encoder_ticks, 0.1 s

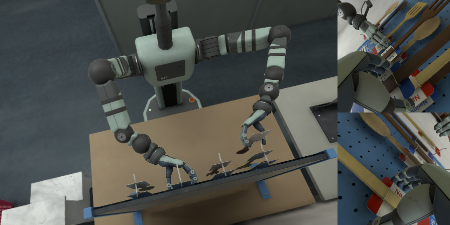R joints 147 8 5 96 -40 18 -117, 661 -77 304, 99 5 -13, -5 100 0, 75, tips 13 -5 104, 18 81 106, 3 84 105, -11 85 102. L joints 141 68 50 113 7 -5 -157, 582 213 314, 99 -7 -14, 7 100 0, 44, tips 12 -11 104, 17 -71 105, 4 -64 104, -10 -67 102. Torso joints 620. Base. Camera 722 -81 1044, -42 3 -91, 22 97 -7
3717,2142,2105,3137,1589,2256,711,75,13,-5,104,18,81,106,3,84,105,-11,85,102,3655,2827,2619,3333,2125,1989,264,44,12,-11,104,17,-71,105,4,-64,104,-10,-67,102,620,0,0,2048

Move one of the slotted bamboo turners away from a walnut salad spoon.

3708,2140,2107,3120,1590,2251,717,65,13,0,105,18,77,106,3,78,105,-11,80,102,3656,2828,2619,3334,2126,1989,264,29,13,-26,103,18,-60,105,4,-62,105,-10,-64,102,620,0,0,2048
